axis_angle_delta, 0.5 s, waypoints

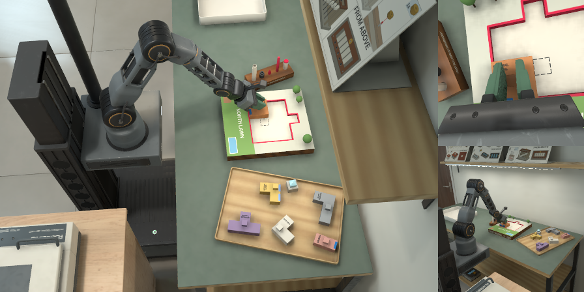R 563 78 79, 72 2 -70, 3 -100 0, 17. Base. Camera 378 -943 1485, 1 51 -86, 100 -6 -2

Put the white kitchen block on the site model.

position: 0.0 0.0 0.3; rotation: -0.93 -0.22 0.30 0.1; gripper: 3.2
base: 0.0 0.0 0.0
